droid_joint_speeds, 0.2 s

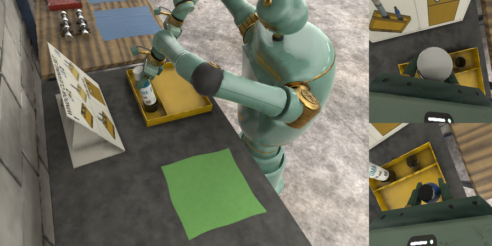R joints 142 67 -119 128 -120 87 -149, 490 -289 995, 42 3 -91, 7 -100 0, 39. L joints 123 -1 -107 80 -117 80 -128, 591 -73 973, 47 -8 -88, -16 -99 0, 53. Torso joints 230. Base. Camera 563 785 1686, -13 -65 -75, -99 12 7

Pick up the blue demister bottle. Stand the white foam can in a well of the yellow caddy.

[0.01, 0.01, 0.00, 0.01, 0.00, 0.01, 0.00, 0.74, 0.15, 0.14, -0.15, 0.82, -0.70, -0.16, 1.00, 0.61, 0.000, 0.000, 0.000, 0.00]
